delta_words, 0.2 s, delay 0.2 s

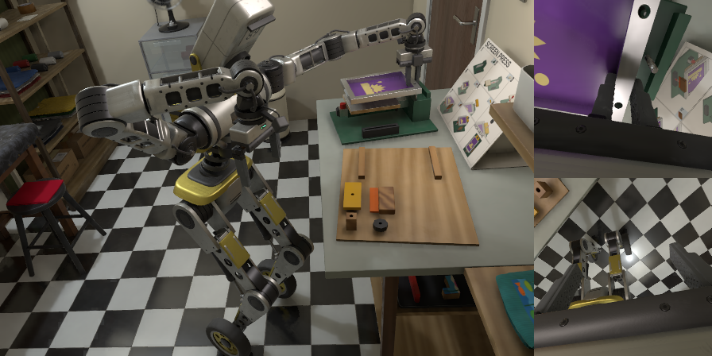R -83 526 788, 0 100 0, -56 0 -83, 110. L 443 680 1458, 1 100 1, 100 -1 6, 20. Base. Camera 836, -8 58 81, 99 13 0

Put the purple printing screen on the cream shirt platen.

R right 0 L right 7 down 22 tipleft 2 close 20 B500500500
